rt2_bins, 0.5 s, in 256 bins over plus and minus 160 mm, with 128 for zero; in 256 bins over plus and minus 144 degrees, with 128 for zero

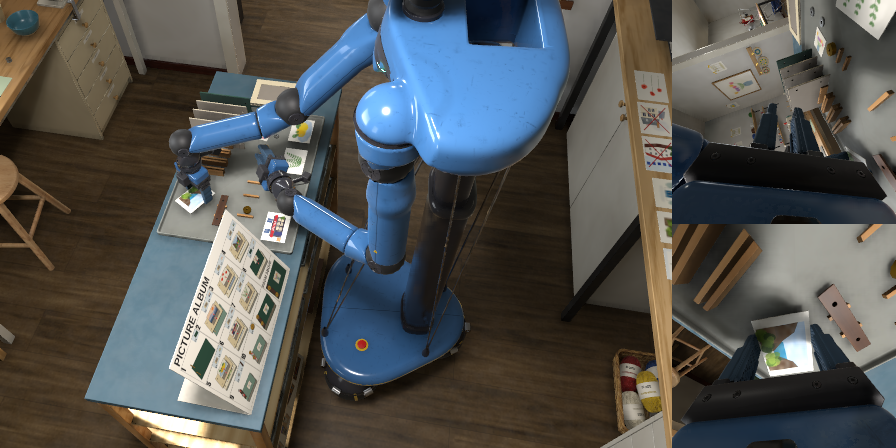R 617 -66 35, -1 1 -100, -80 60 1, 71. L 421 -138 150, 48 -86 -15, 34 35 -87, 22. Base. Camera 134 967 1510, 3 -54 -84, -100 -7 1

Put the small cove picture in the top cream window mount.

0 77 74 173 130 129 121 67 128 128 128 128 128 128 195 128 128 128
